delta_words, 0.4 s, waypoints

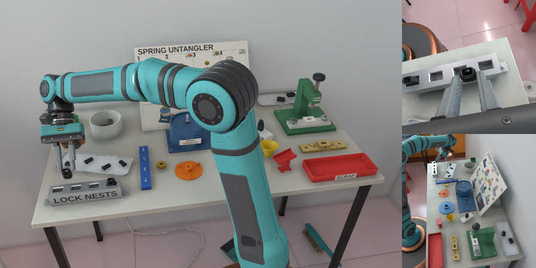R -381 675 745, 12 76 -64, -99 1 -17, 24. Base. Camera 771, 0 60 80, 100 0 0

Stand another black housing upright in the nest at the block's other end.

R left 28 down 9 near 26 tipnear 4 close 6 B500500500
